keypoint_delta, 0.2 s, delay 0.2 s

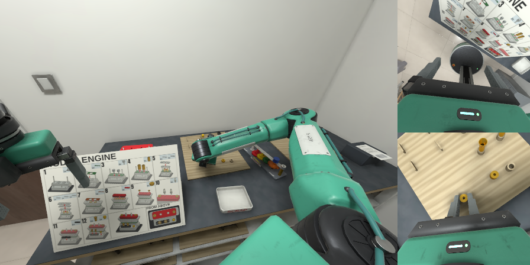R 41 516 507, 14 83 55, 97 0 -25, 20. L -294 240 147, 0 100 0, 85 0 53, 110. Base. Head -32 33. Camera 557, 0 55 84, 100 0 0

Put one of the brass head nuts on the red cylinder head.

R496522483526473526489473536 L500500500 B500500500
